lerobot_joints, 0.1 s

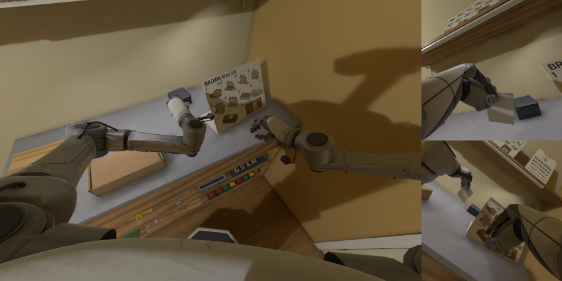R joints 51 74 -88 126 -33 -30 108, 548 -150 1012, 40 31 -86, 68 53 50, 12, tips 16 36 134, 25 64 135, 7 64 135, -11 65 131. L joints 51 40 -81 110 -22 -115 126, 662 198 1042, 72 26 -64, -40 -60 -69, 0, tips 18 -47 132, 25 -55 135, 7 -55 134, -11 -46 129. Torso joints 802. Base. Head 5 53. Camera 130 5 1493, 60 5 -80, 9 -100 0
{"right_j1.pos": 51.2, "right_j2.pos": 74.3, "right_j3.pos": -88.3, "right_j4.pos": 125.9, "right_j5.pos": -33.3, "right_j6.pos": -29.7, "right_j7.pos": 107.7, "right_grip.pos": 11, "right_thumb_x.pos": 16.2, "right_thumb_y.pos": 36.3, "right_thumb_z.pos": 134.3, "right_index_x.pos": 25.0, "right_index_y.pos": 64.3, "right_index_z.pos": 135.0, "right_middle_x.pos": 6.8, "right_middle_y.pos": 64.3, "right_middle_z.pos": 135.4, "right_ring_x.pos": -11.1, "right_ring_y.pos": 65.0, "right_ring_z.pos": 131.4, "left_j1.pos": 51.1, "left_j2.pos": 40.1, "left_j3.pos": -80.9, "left_j4.pos": 109.9, "left_j5.pos": -21.7, "left_j6.pos": -114.9, "left_j7.pos": 125.6, "left_grip.pos": 0, "left_thumb_x.pos": 18.2, "left_thumb_y.pos": -47.3, "left_thumb_z.pos": 132.2, "left_index_x.pos": 25.1, "left_index_y.pos": -55.3, "left_index_z.pos": 135.4, "left_middle_x.pos": 6.6, "left_middle_y.pos": -55.4, "left_middle_z.pos": 134.4, "left_ring_x.pos": -11.2, "left_ring_y.pos": -46.4, "left_ring_z.pos": 129.2, "t1.pos": 802.5, "forward.pos": 0.0, "left.pos": 0.0, "turn_left.pos": 0.0, "pan.pos": 5.1, "tilt.pos": 52.7}

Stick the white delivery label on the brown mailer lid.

{"right_j1.pos": 51.3, "right_j2.pos": 74.4, "right_j3.pos": -88.3, "right_j4.pos": 126.0, "right_j5.pos": -33.1, "right_j6.pos": -29.7, "right_j7.pos": 107.7, "right_grip.pos": 11, "right_thumb_x.pos": 16.3, "right_thumb_y.pos": 36.3, "right_thumb_z.pos": 134.4, "right_index_x.pos": 24.5, "right_index_y.pos": 63.7, "right_index_z.pos": 134.6, "right_middle_x.pos": 6.8, "right_middle_y.pos": 64.3, "right_middle_z.pos": 135.5, "right_ring_x.pos": -11.1, "right_ring_y.pos": 65.0, "right_ring_z.pos": 131.4, "left_j1.pos": 39.9, "left_j2.pos": 32.0, "left_j3.pos": -67.3, "left_j4.pos": 109.2, "left_j5.pos": -36.1, "left_j6.pos": -115.8, "left_j7.pos": 112.7, "left_grip.pos": 0, "left_thumb_x.pos": 18.2, "left_thumb_y.pos": -72.3, "left_thumb_z.pos": 119.2, "left_index_x.pos": 19.4, "left_index_y.pos": -32.3, "left_index_z.pos": 123.4, "left_middle_x.pos": 5.7, "left_middle_y.pos": -45.6, "left_middle_z.pos": 128.6, "left_ring_x.pos": -11.2, "left_ring_y.pos": -47.0, "left_ring_z.pos": 129.2, "t1.pos": 801.2, "forward.pos": -0.1, "left.pos": 0.1, "turn_left.pos": 0.0, "pan.pos": 5.2, "tilt.pos": 52.7}
